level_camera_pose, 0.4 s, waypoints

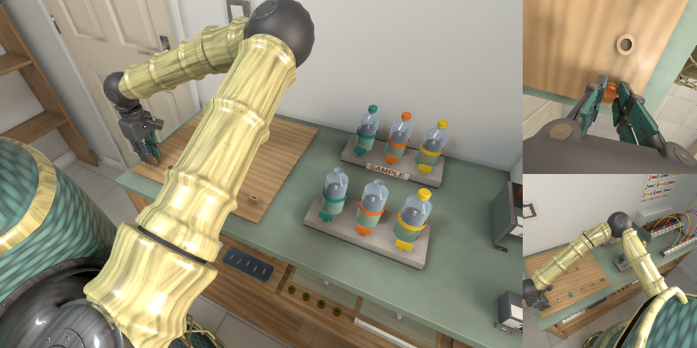R -383 586 699, 1 100 0, -47 1 -88, 21. Camera 627, -3 70 71, 100 5 0
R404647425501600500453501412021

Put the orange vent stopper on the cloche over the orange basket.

R404646425501600500453501412016
